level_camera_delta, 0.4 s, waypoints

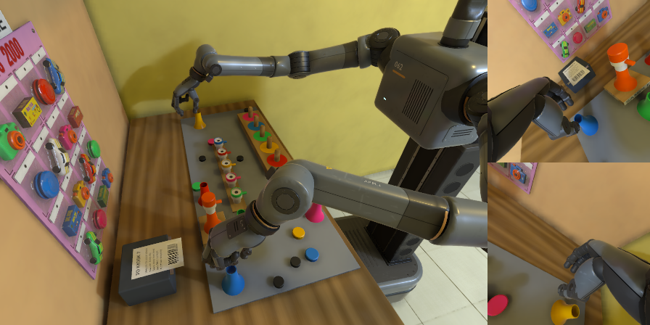R -240 503 908, 0 100 -1, -99 0 -17, 35, tips 17 21 124, 26 72 125, 6 72 125, -13 40 67. L -42 500 281, 0 100 0, 99 0 16, 35, tips 17 -21 124, 26 -72 125, 6 -73 124, -13 -40 67. Base. Camera 626, -2 65 76, 100 3 0

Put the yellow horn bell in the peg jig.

R524486557501500501499t500500500i500500500m500499500r500500500 L500500500500500500501t500500500i500500500m500500500r500500499 B500500500
